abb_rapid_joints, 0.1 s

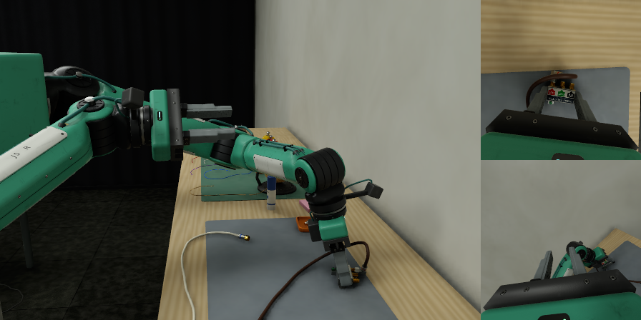R joints 72 1 -76 109 -1 -56 112, 523 271 319, 64 77 0, 55 -45 -70, 34. L joints 52 54 -50 89 56 -88 57, 662 455 18, 23 14 -96, 53 -85 1, 54. Torso joints 570. Camera 991 -253 441, -62 74 -26, 77 64 0
T_ROB_R: MoveAbsJ [71.6,1.0,-75.9,109.4,-0.8,-55.6,112.1], vmax, fine, tool0;
T_ROB_R: g_MoveTo 34.0;
T_ROB_L: MoveAbsJ [51.6,54.5,-49.7,89.0,55.6,-87.7,57.4], vmax, fine, tool0;
T_ROB_L: g_MoveTo 53.8;
Set_torso [570.2];

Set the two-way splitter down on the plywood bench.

T_ROB_L: MoveAbsJ [51.6,54.4,-49.7,88.8,55.7,-87.7,57.3], vmax, fine, tool0;
T_ROB_L: g_MoveTo 65.8;
